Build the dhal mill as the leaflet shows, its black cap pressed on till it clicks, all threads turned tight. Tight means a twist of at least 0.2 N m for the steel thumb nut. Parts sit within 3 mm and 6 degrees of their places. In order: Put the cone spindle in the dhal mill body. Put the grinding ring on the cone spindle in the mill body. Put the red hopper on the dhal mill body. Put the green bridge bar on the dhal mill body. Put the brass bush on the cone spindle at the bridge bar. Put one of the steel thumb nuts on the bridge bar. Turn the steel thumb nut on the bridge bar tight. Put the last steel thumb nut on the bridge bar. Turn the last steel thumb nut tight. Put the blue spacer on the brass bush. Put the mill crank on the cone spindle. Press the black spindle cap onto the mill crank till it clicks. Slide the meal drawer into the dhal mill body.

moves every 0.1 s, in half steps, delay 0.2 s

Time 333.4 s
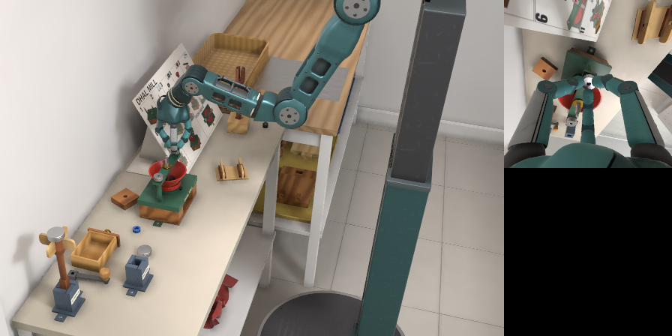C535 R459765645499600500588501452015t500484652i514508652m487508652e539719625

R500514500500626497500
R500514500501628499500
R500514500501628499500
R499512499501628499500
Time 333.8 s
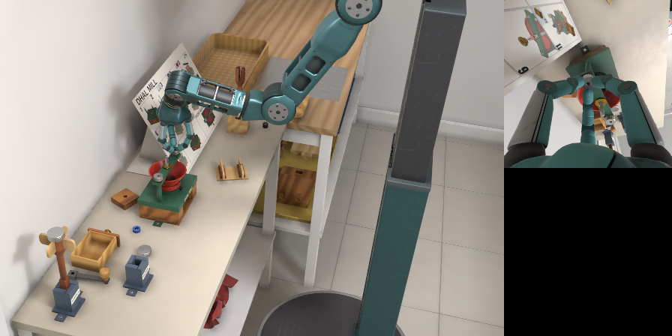C535 R459765645499600499523499403014t500484652i513508652m487507652e530715623

R497506500503604497500i499500502
R497494500503558497500
R499488501501498499500
R500490500501438499500
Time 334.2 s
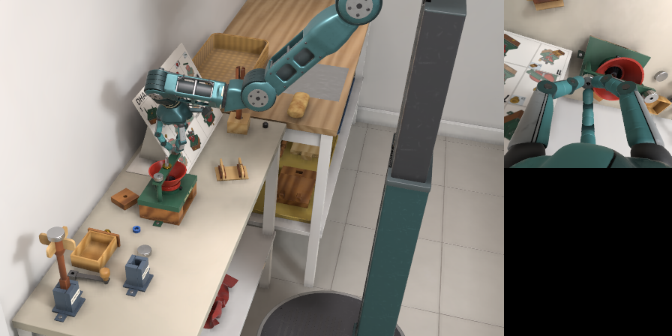C535 R459765645499600500448500414014t500484652i513508653m487508652e516706624

R503494500501396499500i500500499
R506496500501380499500
R504498502500376500500
R501502501500376500500
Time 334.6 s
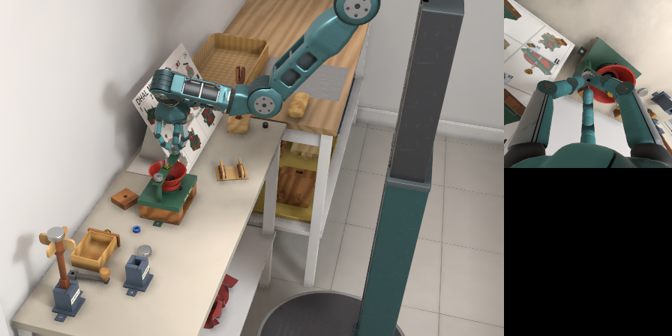C535 R458763645500600500483500401014t500484652i513507654m487508653e521710623

R499504501500376500500
R500510503501376501500
R500512503501398501500
R501514501501444501500
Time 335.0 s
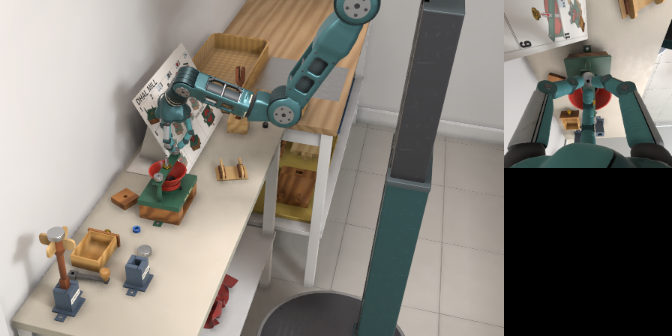C535 R459763645501600500565499424014t500484652i513508653m487508653e534717624

R500514500500504500500
R503516500499564499500
R501516499499604499500
R501516499499622499500
